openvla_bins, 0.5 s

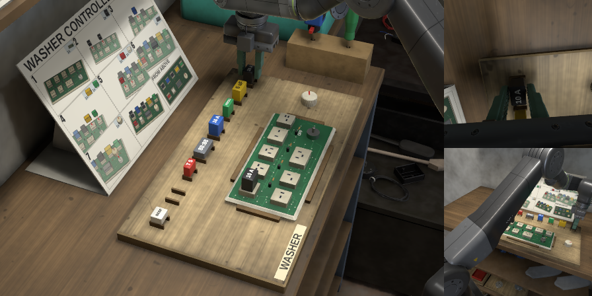R 63 -173 1506, 0 75 66, 93 25 -28, 27. Base. Camera 918, 0 -75 -66

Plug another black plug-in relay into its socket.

128 116 118 128 128 128 0 128 128 128
